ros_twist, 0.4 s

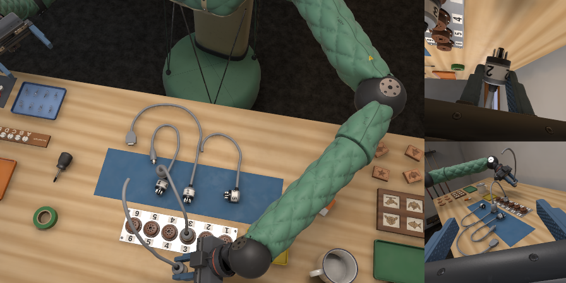R 693 -205 1084, 34 94 -7, 94 -34 0, 110. L 998 334 923, 36 -67 -65, 93 33 17, 30. Camera 1019 431 1863, -35 -15 -93, -38 92 0

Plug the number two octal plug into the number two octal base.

right_twist: {linear: {x: -0.001, y: 0.001, z: 0.002}, angular: {x: 0.00, y: 0.00, z: 0.00}}
right_gripper: {position: 0.110}
left_twist: {linear: {x: -0.163, y: 0.060, z: -0.046}, angular: {x: -0.57, y: 0.05, z: 0.40}}
left_gripper: {position: 0.000}
